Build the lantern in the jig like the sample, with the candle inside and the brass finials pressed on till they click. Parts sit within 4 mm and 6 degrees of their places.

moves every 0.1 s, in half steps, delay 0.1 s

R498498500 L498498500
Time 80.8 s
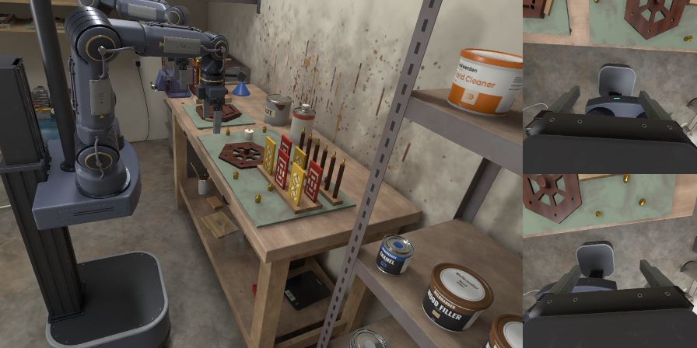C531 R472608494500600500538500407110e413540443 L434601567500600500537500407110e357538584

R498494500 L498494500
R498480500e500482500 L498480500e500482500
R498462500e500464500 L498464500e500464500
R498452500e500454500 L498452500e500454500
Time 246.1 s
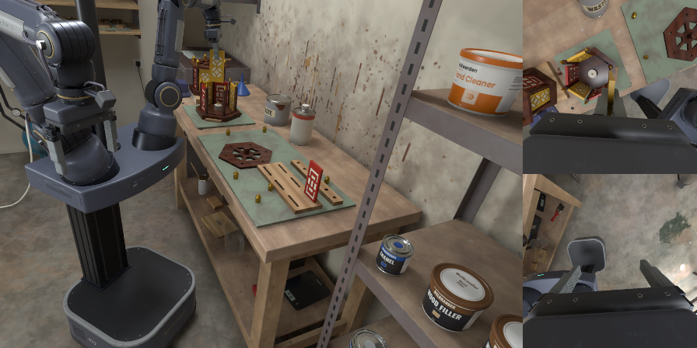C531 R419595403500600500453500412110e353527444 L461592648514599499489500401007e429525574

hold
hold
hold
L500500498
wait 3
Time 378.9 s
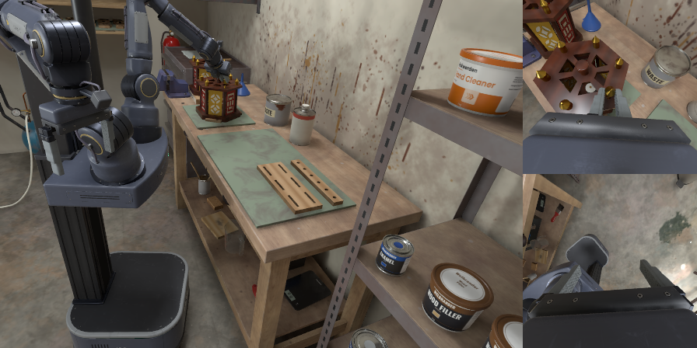C531 R418595403500600500453500412110e362534457 L471615646528571565592500461018e394527594

hold
hold
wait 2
L498498500
hold
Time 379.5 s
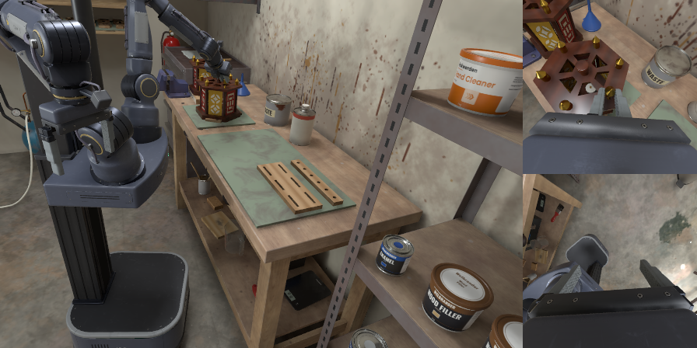C531 R418595403500600500453500412110e362534457 L471615646528571565592500461018e394527594

hold
hold
L500500500498500498500
L500502500494500494500
L498502500493500491500
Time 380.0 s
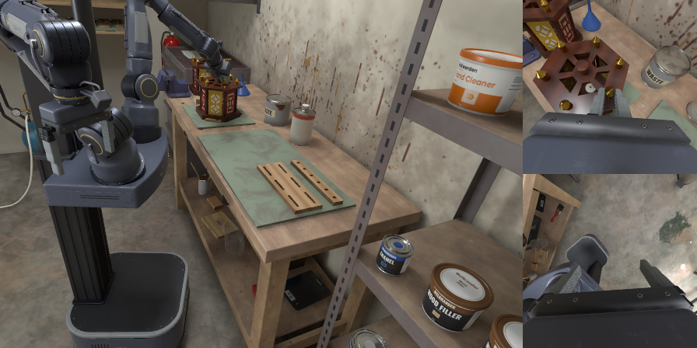C531 R418595403500600500453500412110e362534457 L471616646529571564592498461018e394527593

L498502500493500491500
L500502498493500491500
L500502500494500494500
hold
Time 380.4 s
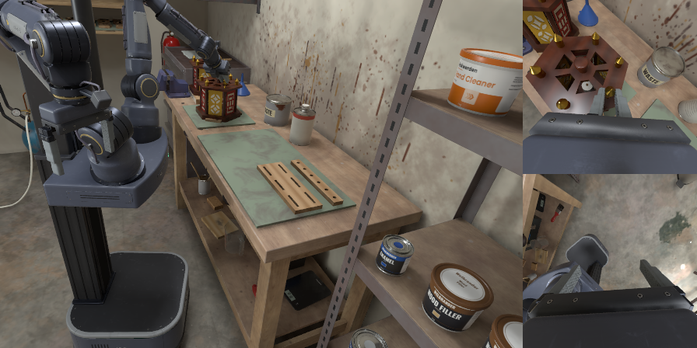C531 R418595403500600500453500412110e362534457 L471616646533573560592490461018e392526592

hold
L500500498
hold
hold
hold
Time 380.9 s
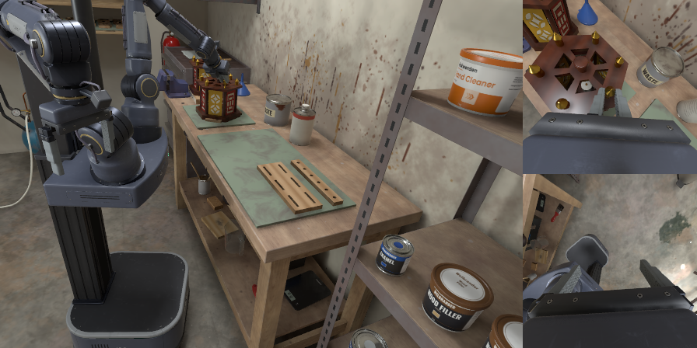C531 R418595403500600500453500412110e362534457 L471616646533573560592490461018e392526592

L500500498
L500502498
L500508498
L500516498
L500518500
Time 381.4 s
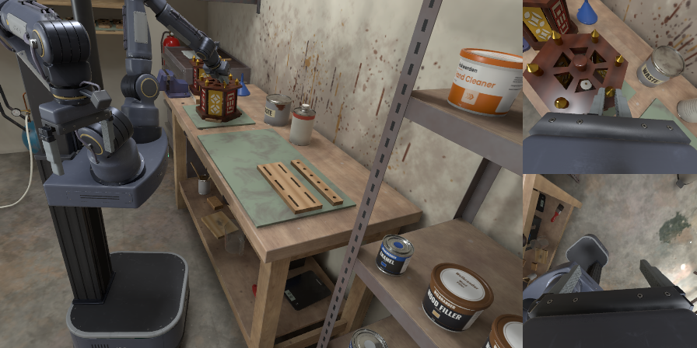C531 R418595403500600500453500412110e362534457 L471618646533573560592490461018e393527593

L500516500500500498510
L500508500500500498508
hold
hold
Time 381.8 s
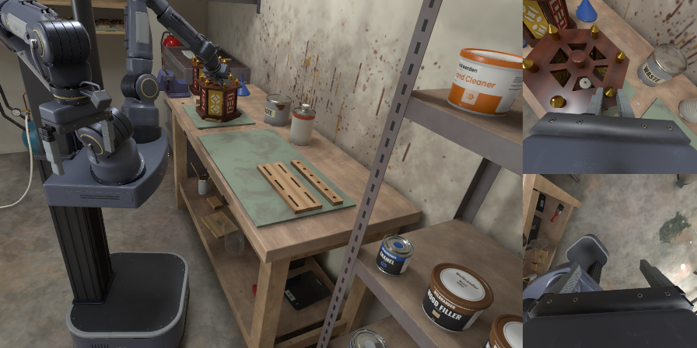C531 R418595403500600500453500412110e362534457 L471620646534572560592489461026e394527594

L498500500498500502500
L498498502487500509500
L500494504477500515500
L502492502471502516500
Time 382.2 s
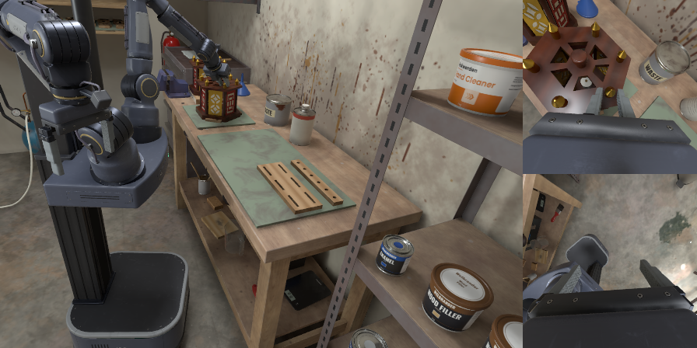C531 R418595403500600500453500412110e362534457 L471620646530579554592491462026e394527594

L500494500471502518500
L500494498471502518500
L500492498469504518500
L500492498469504518500
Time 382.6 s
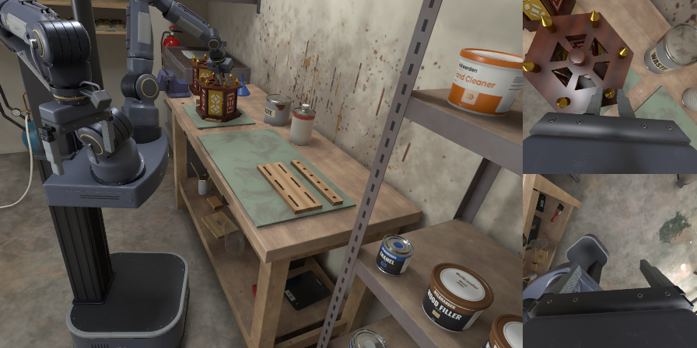C531 R418595403500600500453500412110e362534457 L471619646519592535592495462026e397528597

L500490498471502518500
L500490498471502518500
L500490498471502518500
L500490500471502518500
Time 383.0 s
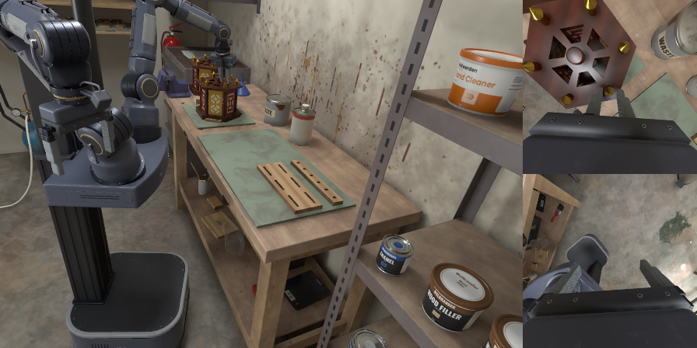C531 R418595403500600500453500412110e362534457 L471617646507599514592498461026e403531603

L500490498471502516500
L498492498481502509500
L498496498494500504500
hold
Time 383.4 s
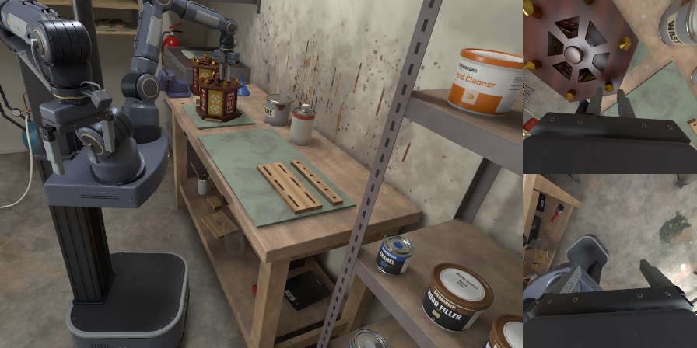C531 R418595403500600500453500412110e362534457 L471615646500600500592500461026e407534608

L498498500500500500474
hold
L500500500
hold
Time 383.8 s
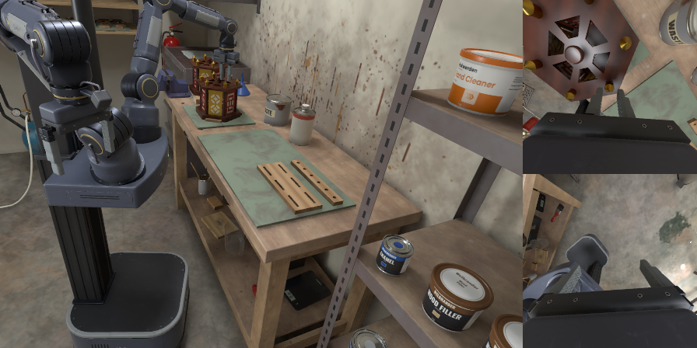C531 R418595403500600500453500412110e362534457 L471615646500600499592500460012e407534608

hold
hold
L498500500
L498506500
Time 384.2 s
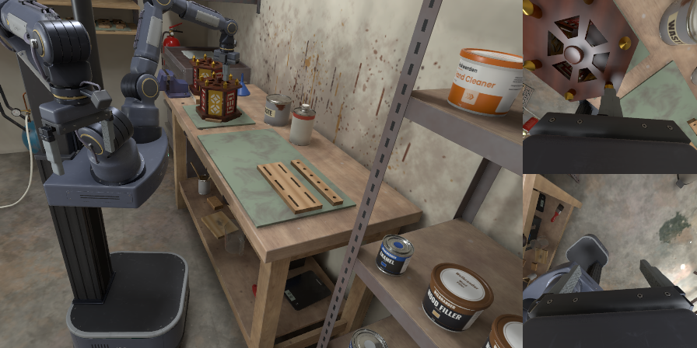C531 R418595403500600500453500412110e362534457 L471615646500600500592500460000e407534608

L498516500
L498524500
L498532500
L498540500
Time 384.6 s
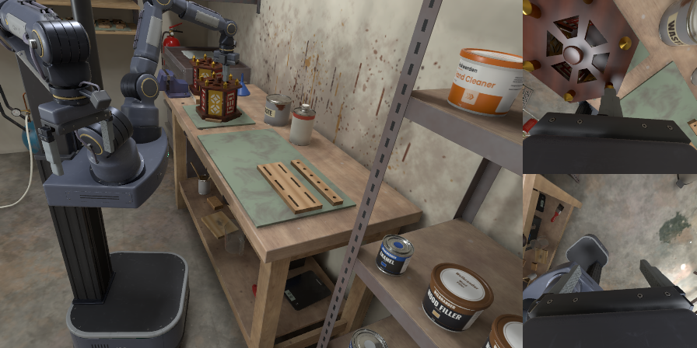C531 R418595402500600500453500412110e362533457 L471616646501600501592499460000e407534608

L498544500
hold
hold
hold
L496554502
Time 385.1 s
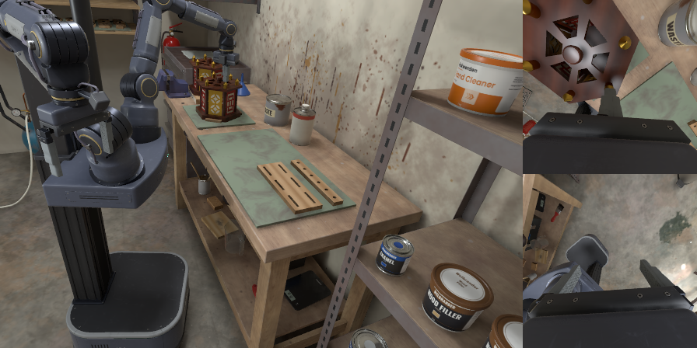C531 R418595402500600500453500412110e362533457 L472616646502600501592499460000e407534608

L496564500
L496566500
R506498506 L504504506500500500510
L504504506498500502505
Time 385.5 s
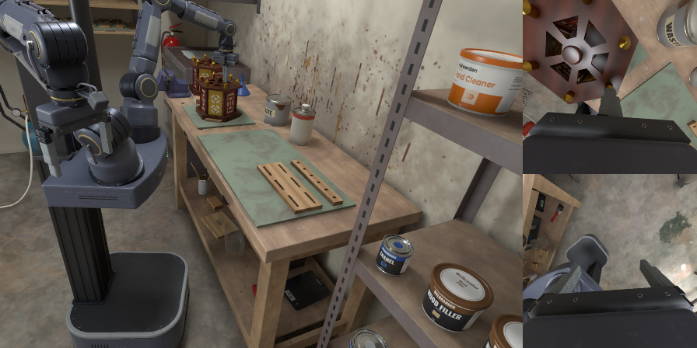C531 R418595402500600500453500412110e361534457 L472616646502600502592499461000e407534608

L506506504500500500500
hold
L498506498
hold
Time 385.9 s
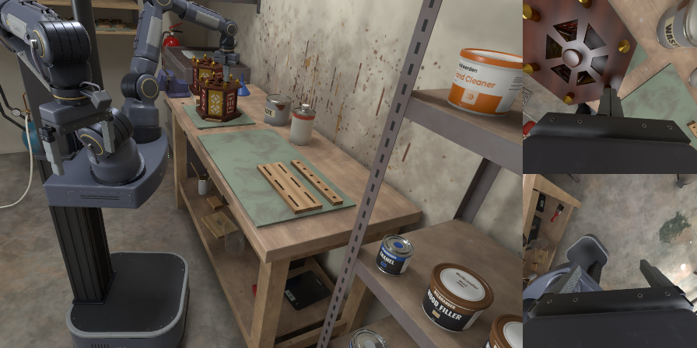C531 R418595403500600500453500412110e362534457 L472616647502600502592499461000e407534608

hold
L500502500
L498498500
L498488498
L494474496
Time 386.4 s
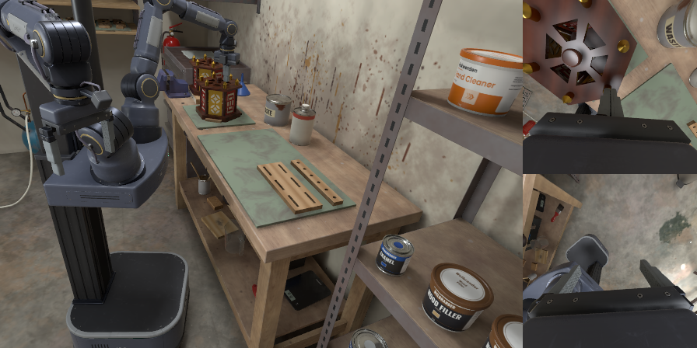C531 R418595403500600500453500412110e362534457 L472616647502600502592499461000e407534608

L483456481
L468444466500500498540
L449444447500500500540
L438452436500500500540
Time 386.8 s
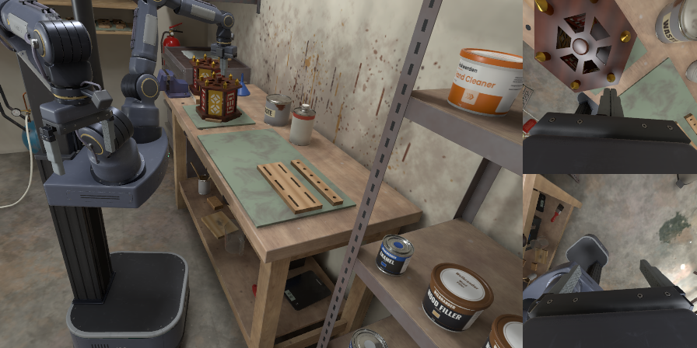C531 R418595403500600500453500412110e362533457 L466606640502600502592499460000e400529600

L436462434500500500540
L444472442500500500540
L461484459498500502540
L477492476498500502540
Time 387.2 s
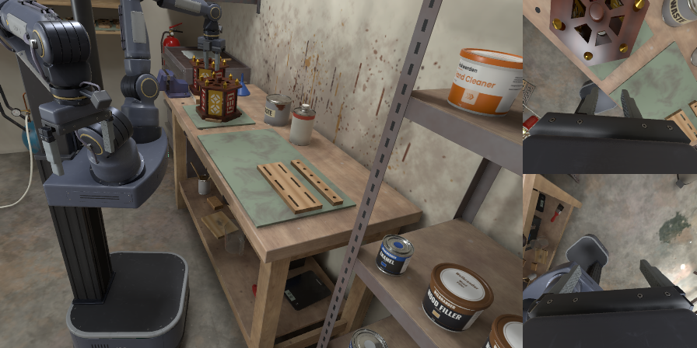C531 R418595403500600500453500412110e362533457 L455599628502600502592499460056e388525587

L489498489498500500540
L494500496500500500540
L498500498
hold
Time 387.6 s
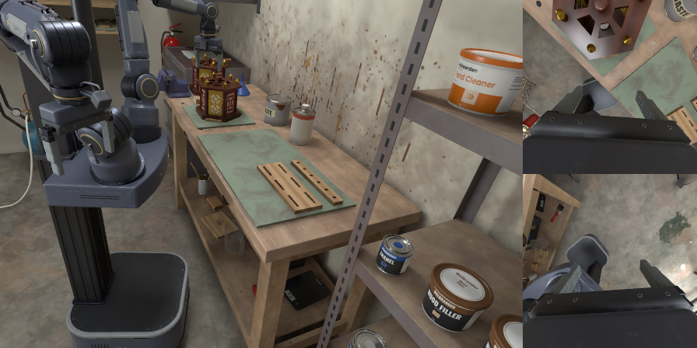C531 R418595403500600500453500412110e362533457 L453599627502600502592499460110e387525585

hold
hold
hold
hold
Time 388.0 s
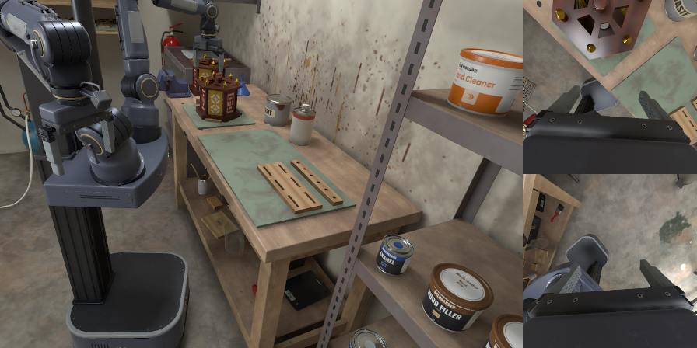C531 R418595403500600500453500412110e362533457 L454599627502600502592499460110e387525586

hold
hold
hold
hold
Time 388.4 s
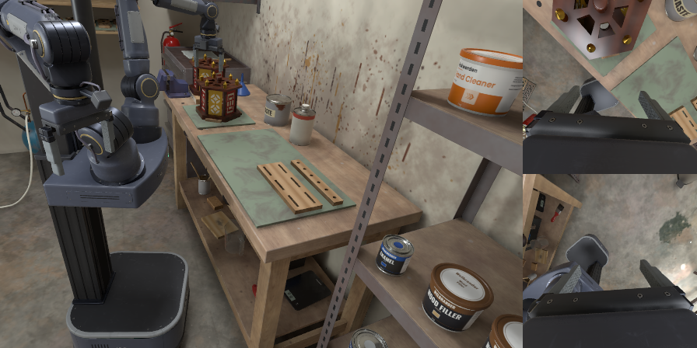C531 R418595403500600500453500412110e362533457 L454599627502600502592499460110e387525586

done
